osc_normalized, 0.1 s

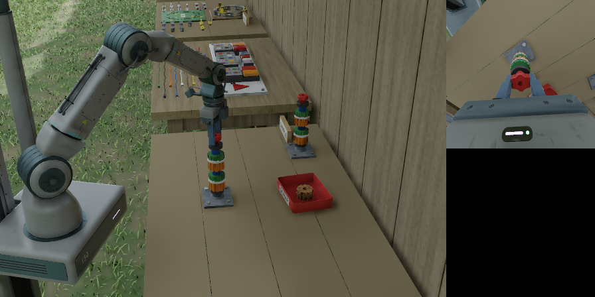R 382 477 233, 1 1 -100, 19 98 1, 37. Base. Camera 787 -1048 1006, -21 86 -46, 97 23 -3

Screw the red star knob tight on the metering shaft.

[0.000, 0.000, 0.000, -0.001, 0.002, -0.317, 0.51, 0.000, 0.000, 0.000]
